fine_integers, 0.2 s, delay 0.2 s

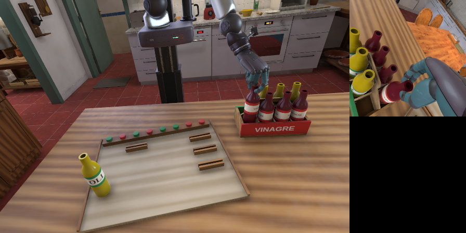R 489 389 213, 1 1 -100, 79 61 2, 16, tips 15 30 124, 24 60 125, 6 61 126, -10 43 56, -22 42 51. Base. Camera 1122 165 559, -81 -11 -58, -5 99 -12
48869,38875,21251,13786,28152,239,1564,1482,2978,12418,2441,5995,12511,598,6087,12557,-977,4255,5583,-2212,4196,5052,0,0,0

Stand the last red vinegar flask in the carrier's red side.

48858,38872,20165,13791,28146,255,121,1655,5170,11698,2175,5037,12193,560,4851,11992,-989,4235,5604,-2181,4199,5044,0,1,0
